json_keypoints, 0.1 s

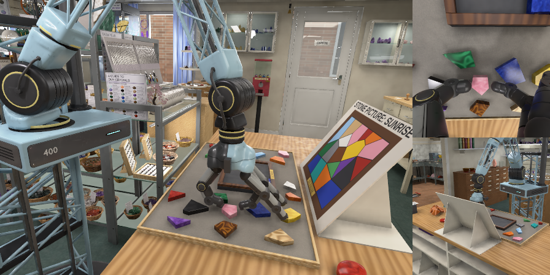R 599 124 25, 5 1 -100, 97 25 6, 38, tips 0 -31 158, 30 125 157, 0 30 160, -30 124 157. Camera 797 -408 383, -44 85 -30, 88 47 4
{"arm": {"points": [592.9, 123.0, 144.8, 571.6, 117.4, 23.4, 627.3, 131.5, 26.6], "thumb": [0.0, -31.2, 157.5], "index": [30.3, 124.9, 156.9], "middle": [0.0, 29.7, 160.0], "ring": [-30.3, 124.4, 156.8]}}

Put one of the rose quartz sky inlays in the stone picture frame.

{"arm": {"points": [592.6, 124.1, 140.7, 575.1, 119.5, 19.7, 621.2, 130.7, 22.0], "thumb": [0.0, -25.9, 157.5], "index": [30.3, 124.8, 157.0], "middle": [0.0, 25.1, 160.1], "ring": [-30.3, 124.5, 156.7]}}
